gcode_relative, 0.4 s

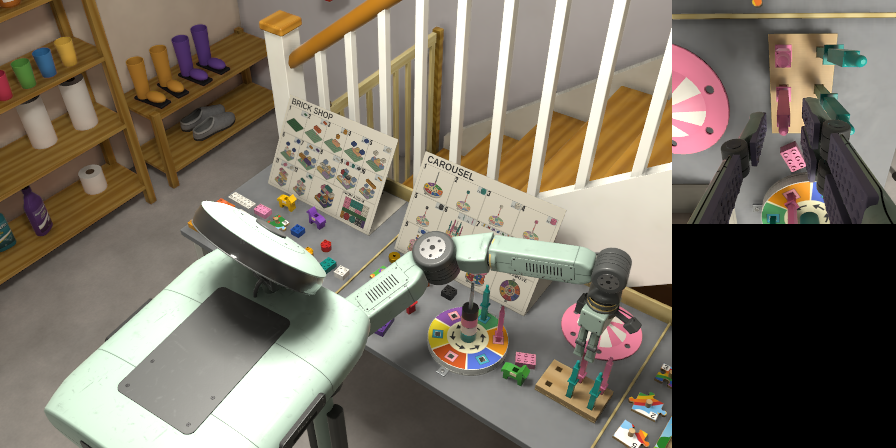R 623 -485 152, 0 0 -100, -99 11 0, 30. Base. Camera -459 -636 1448, 59 45 -67, 56 -82 -6

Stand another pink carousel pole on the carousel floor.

G91 G1 X0.3 Y-0.1 Z-31.4 A0.0 B0.0 C0.0 S22.0
